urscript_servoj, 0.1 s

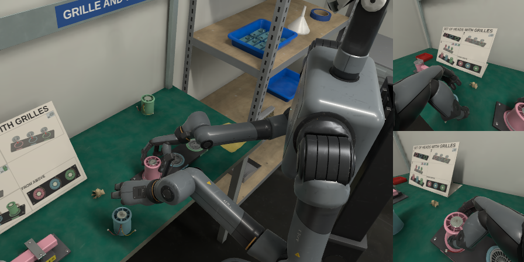R joints -4 15 -31 100 6 -40 58, 527 -63 72, 11 58 -80, 98 -20 -2, 47, tips 18 14 123, 26 78 124, 6 78 124, -14 42 56. L joints -11 15 -24 117 -3 -53 66, 518 134 152, 25 -51 -82, -90 -43 0, 54, tips 17 -11 123, 27 -82 124, 6 -82 125, -13 -40 66. Torso joints 792. Camera 220 815 1042, 14 -75 -65, -96 -27 10
servoj([-0.0688, 0.2690, -0.5375, 1.7461, 0.1133, -0.6909, 1.0099]) # right
rq_move(130) # right
set_thumb([0.018, 0.014, 0.123]) # right
set_index([0.026, 0.078, 0.124]) # right
set_middle([0.006, 0.078, 0.124]) # right
set_ring([-0.014, 0.042, 0.056]) # right
servoj([-0.1935, 0.2675, -0.4206, 2.0450, -0.0586, -0.9307, 1.1513]) # left
rq_move(111) # left
set_thumb([0.017, -0.011, 0.123]) # left
set_index([0.027, -0.082, 0.124]) # left
set_middle([0.006, -0.082, 0.125]) # left
set_ring([-0.013, -0.040, 0.066]) # left
set_torso([0.792])

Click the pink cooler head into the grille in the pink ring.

servoj([-0.0677, 0.2685, -0.5375, 1.7429, 0.1138, -0.6908, 1.0097]) # right
rq_move(163) # right
set_thumb([0.018, 0.013, 0.123]) # right
set_index([0.026, 0.079, 0.124]) # right
set_middle([0.006, 0.079, 0.124]) # right
set_ring([-0.013, 0.042, 0.056]) # right
servoj([-0.2386, 0.2546, -0.3920, 2.0118, -0.1055, -0.8890, 1.1747]) # left
rq_move(53) # left
set_thumb([0.017, 0.002, 0.123]) # left
set_index([0.028, -0.095, 0.124]) # left
set_middle([0.006, -0.096, 0.125]) # left
